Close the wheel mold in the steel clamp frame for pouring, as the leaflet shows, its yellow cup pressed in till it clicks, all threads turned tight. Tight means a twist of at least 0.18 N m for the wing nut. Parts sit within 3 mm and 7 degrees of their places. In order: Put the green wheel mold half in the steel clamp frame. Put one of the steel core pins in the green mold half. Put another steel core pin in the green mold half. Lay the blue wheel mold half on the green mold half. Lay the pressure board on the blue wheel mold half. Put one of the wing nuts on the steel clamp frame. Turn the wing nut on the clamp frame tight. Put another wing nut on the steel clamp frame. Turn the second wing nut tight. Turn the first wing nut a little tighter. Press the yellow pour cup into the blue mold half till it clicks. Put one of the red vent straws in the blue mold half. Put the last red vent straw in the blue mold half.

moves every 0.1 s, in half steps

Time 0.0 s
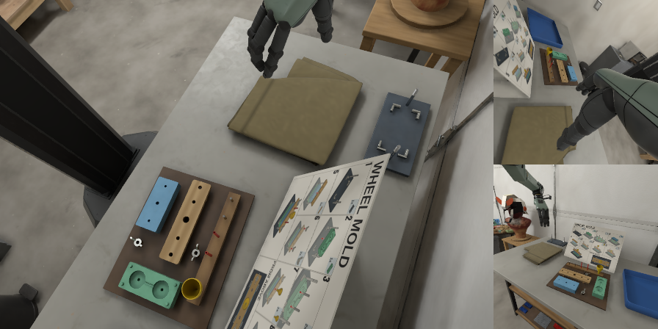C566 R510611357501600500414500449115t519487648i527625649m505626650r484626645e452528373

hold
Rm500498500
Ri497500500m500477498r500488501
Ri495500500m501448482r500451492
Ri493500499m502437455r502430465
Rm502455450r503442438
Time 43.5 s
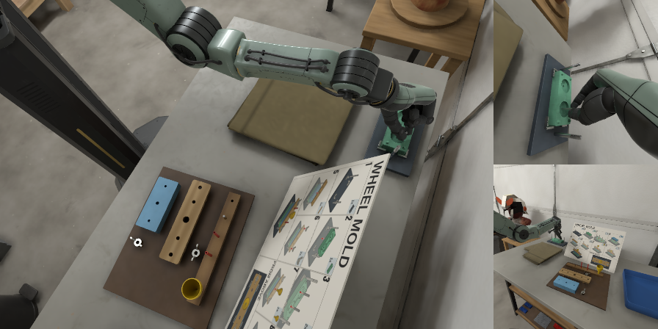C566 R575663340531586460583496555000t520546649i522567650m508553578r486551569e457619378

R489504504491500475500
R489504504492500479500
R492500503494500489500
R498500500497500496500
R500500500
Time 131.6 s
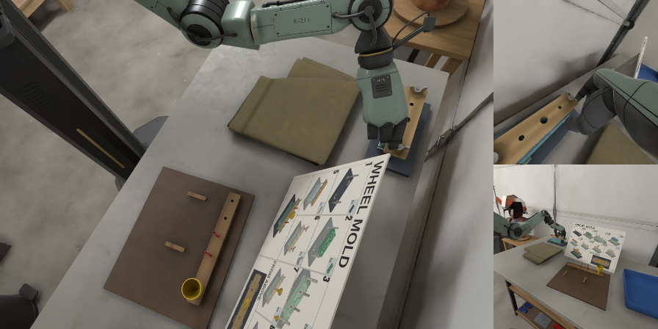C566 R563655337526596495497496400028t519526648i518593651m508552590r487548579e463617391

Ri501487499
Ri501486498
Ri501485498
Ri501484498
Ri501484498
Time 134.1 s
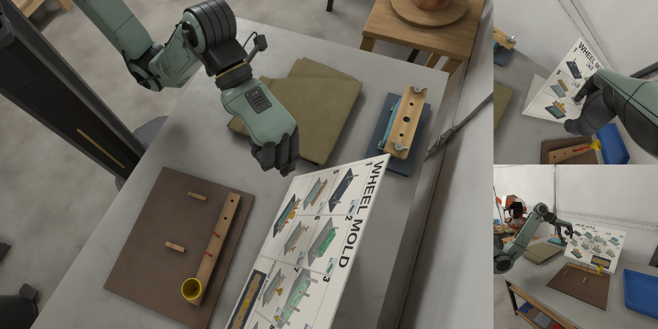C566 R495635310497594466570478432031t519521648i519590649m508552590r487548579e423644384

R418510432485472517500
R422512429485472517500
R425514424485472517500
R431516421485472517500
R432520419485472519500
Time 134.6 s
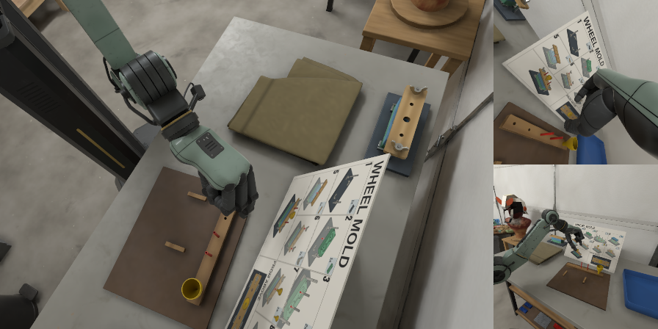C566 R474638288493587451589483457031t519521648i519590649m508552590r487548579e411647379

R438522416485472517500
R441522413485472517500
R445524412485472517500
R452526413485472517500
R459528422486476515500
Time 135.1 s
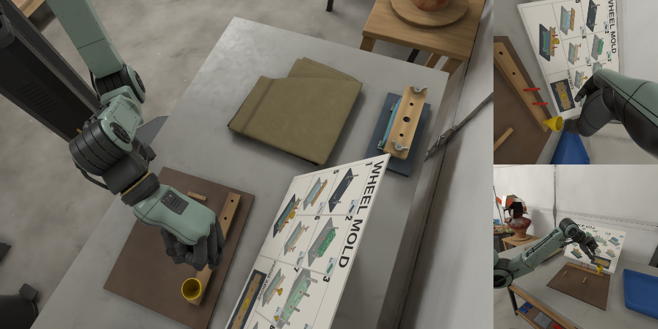C566 R459645263495578438599494485031t519521648i519590649m508552590r487548579e404644368

R468528435488480512500
R478526457491484508500
R487522476493490505500
R494514491
hold
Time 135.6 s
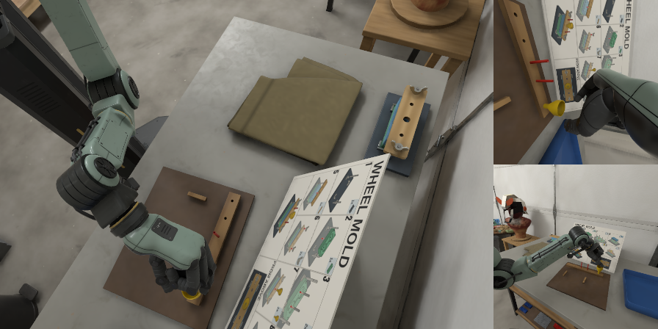C566 R455650255497574433600500495031t519521648i519590649m508552590r487548579e401643363

R500500500500500500500
hold
hold
hold
R500512502
R500528500
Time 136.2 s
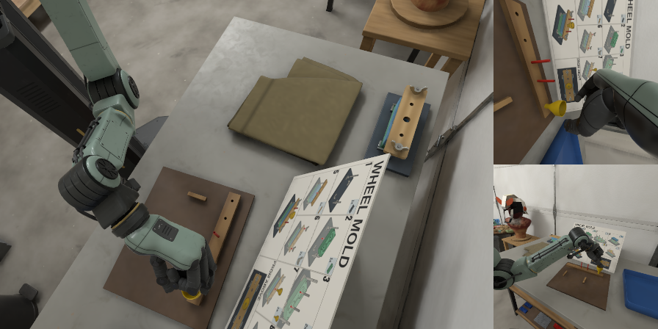C566 R455652255497574433600500495031t519521648i519590649m508552590r487548579e401643364

R500534500500498502500
R500532500
R500528500
R500520502
R498510502
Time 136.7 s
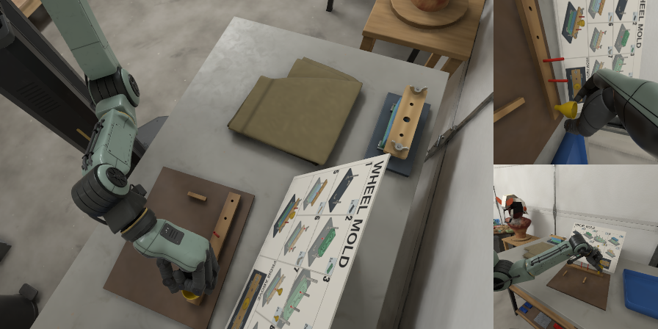C566 R455659255497574433600501496031t519521648i519590649m508552590r487548579e401644366

hold
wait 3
Rt500504500i500498500
Rt500506500i500496500
hold
Rt500504500i500496500
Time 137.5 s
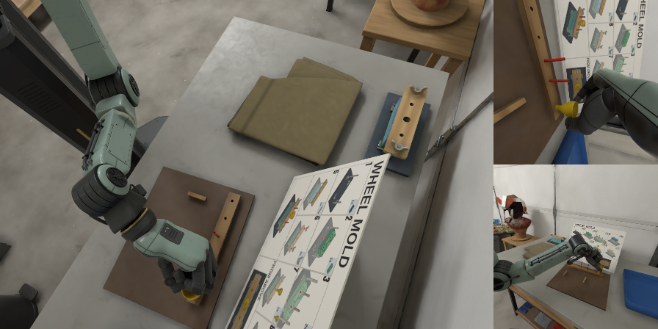C566 R455660255497574433600501496024t519527648i520587649m508552589r487548579e400644366

Rt500503500
Rt500503500i500497500
Rt500503500i500497500
Rt500504500i500497500
Rt500502500i500498500
Rt501507498i501492498m500500497r500500498
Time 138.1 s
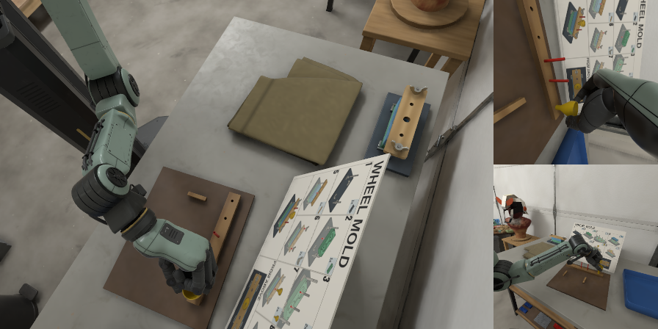C566 R455660255497574433600501496020t519530649i520585650m508552589r487548579e400644366

Rt501513497i502487497m500500496r500500496
Rt501513497i502486497m500500496
R500492500t501514497m500500496r500500496
R500478500m500500496r500500497
R503460506500498500500m500500496r500500497
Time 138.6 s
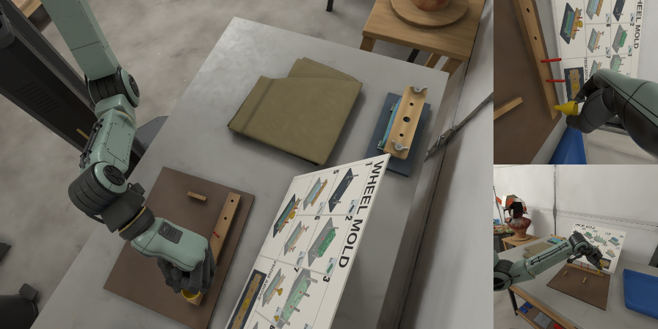C566 R455656255497574433600501496017t519532648i520582649m508552582r487548573e401644366

R507446515500494500500i501487497m500500496r500501497
R519440535500490502500
R531444559503488504500m500500496r500501497
R543454578503486504500
R550466586503484504500m500501498r500501497
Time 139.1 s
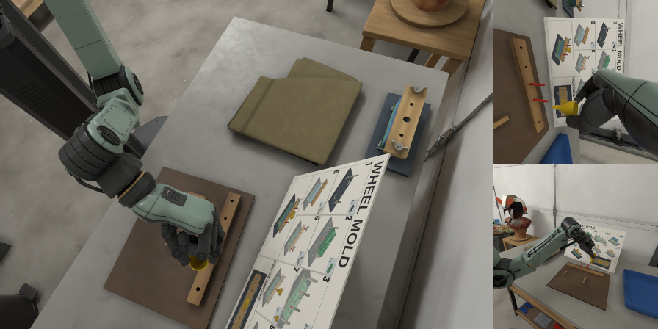C566 R463642269503575434600503507017t519532648i520582649m508552577r487550569e403643366

R555474590505484503500
R559480589505484503500
R562486586505484503500m500501499r500501499
R566488583505484503500
R568490581503482504500
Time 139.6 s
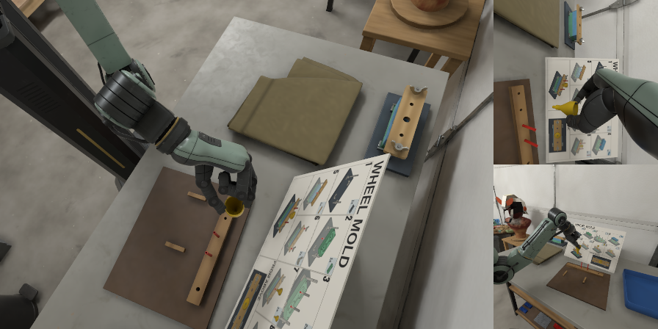C566 R480637293510577437597505522017t519532648i520582649m508554576r487551567e409645372

R572492580503482504500
R573494576505484503500
R576496573504484501500
R578498571502484502500
R582500568503484504500
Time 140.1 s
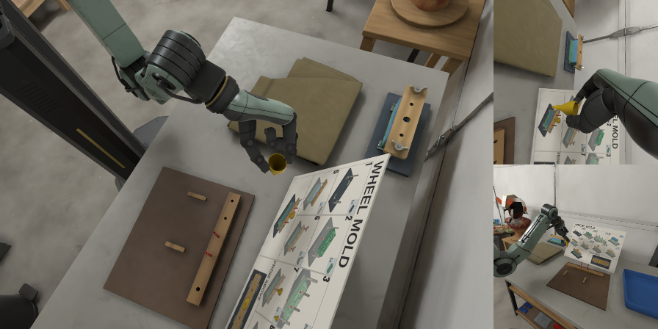C566 R501636314517578440593508537017t519532648i520582649m508554575r487551567e419644377

R585500564505484503500
R586500560504484501500
R587502555502482502500
R591502553502482502500
R593502550504484501500
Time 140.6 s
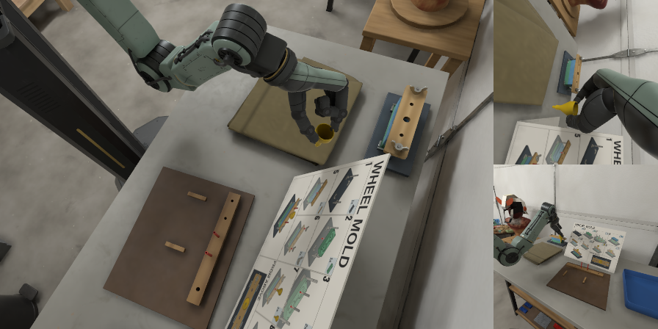C566 R526637330523581446585510551017t519532648i520582649m508554575r487551567e432639379

R594504548504484501500
R595506542502484502500
R599506539502482502500
R600506535502482502500
R599508531502484500500
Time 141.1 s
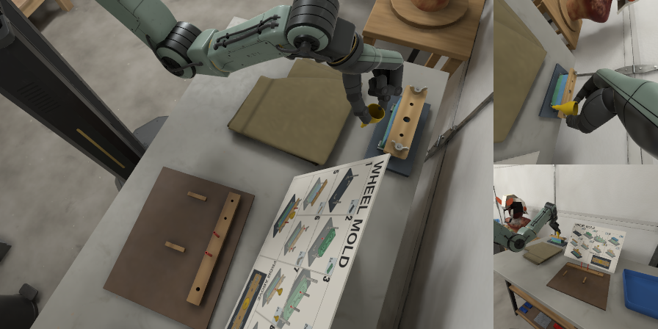C566 R554639341528583452576512564017t519532648i520582649m508554575r487551567e448628379

R596508527502484500500
R589508522504486499500
R582508517504486499500
R569508512502488500500
R552508509502492500500
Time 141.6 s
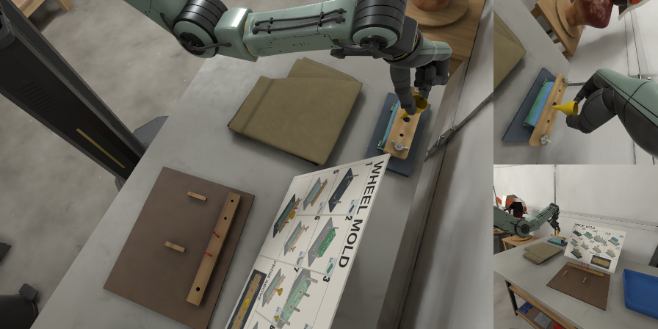C566 R577642347531585457568512573018t519532648i520582649m508554575r487551567e464611378

R531512504502494498500
R514512499
hold
hold
hold
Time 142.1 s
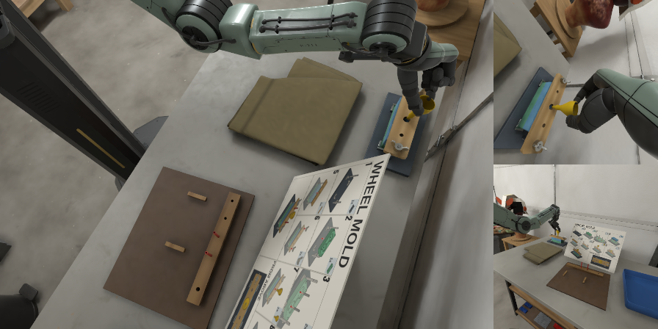C566 R580644347533585458567510574018t519531648i520583649m508554575r487551567e466607378

R500500500
hold
Rt503514496
hold
hold
R496506499
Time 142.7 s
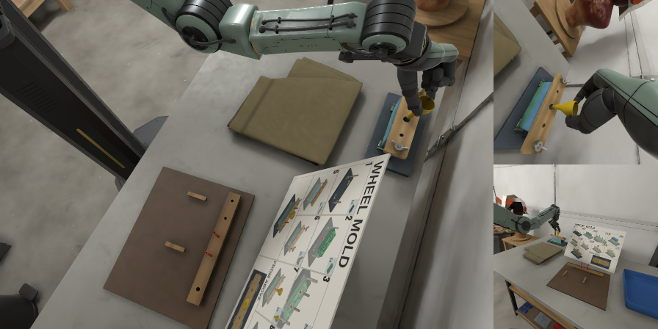C566 R580644347533584458567510574019t521531648i520583649m508554575r487551567e466607378

R492510499502500498500t500515497i502487497
R494512499
R498512498
R500508500
R500506500
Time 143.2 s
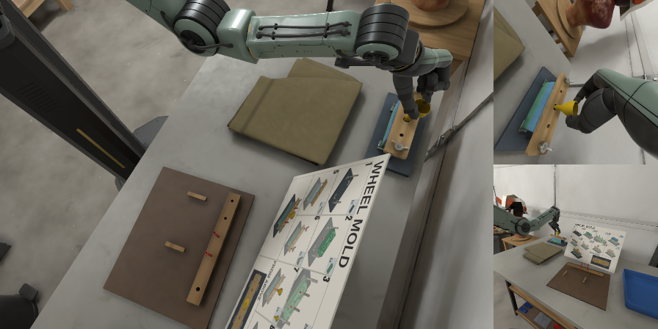C566 R579647347534584459567509574019t520531648i520583649m508554575r487551567e465610378

R502504500
hold
R502502500500500498500
R502502500499500496500
R496502501498500490500
